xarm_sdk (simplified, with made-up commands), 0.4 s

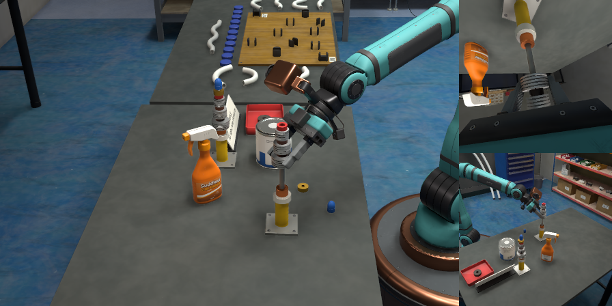R 648 242 200, 73 30 -62, -38 92 0, 48. Camera 939 1421 967, -12 -84 -53, -98 17 -4
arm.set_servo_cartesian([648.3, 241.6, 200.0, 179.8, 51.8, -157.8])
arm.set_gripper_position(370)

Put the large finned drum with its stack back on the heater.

arm.set_servo_cartesian([648.2, 241.9, 149.9, 179.8, 51.9, -157.8])
arm.set_gripper_position(294)
